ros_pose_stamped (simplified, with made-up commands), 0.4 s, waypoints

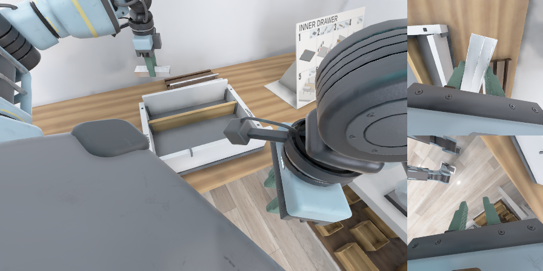R 329 18 170, 0 0 -100, 84 54 0, 32. L 471 541 147, 1 4 -100, 71 70 3, 39. Base. Head 41 52. Camera 185 50 443, 47 41 -78, 66 -75 0
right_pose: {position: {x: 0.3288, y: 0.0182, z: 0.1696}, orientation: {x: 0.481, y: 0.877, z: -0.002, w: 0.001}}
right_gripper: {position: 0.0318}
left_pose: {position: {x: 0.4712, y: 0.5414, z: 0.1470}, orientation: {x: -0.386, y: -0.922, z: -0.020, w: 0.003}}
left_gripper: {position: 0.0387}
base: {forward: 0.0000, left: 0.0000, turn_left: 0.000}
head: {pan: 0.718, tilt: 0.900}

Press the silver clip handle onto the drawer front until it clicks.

right_pose: {position: {x: 0.3287, y: 0.0182, z: 0.1696}, orientation: {x: 0.481, y: 0.877, z: -0.002, w: 0.001}}
left_pose: {position: {x: 0.4550, y: 0.4830, z: 0.1501}, orientation: {x: -0.581, y: -0.813, z: -0.031, w: 0.014}}
left_gripper: {position: 0.0000}
base: {forward: 0.0002, left: 0.0000, turn_left: 0.000}
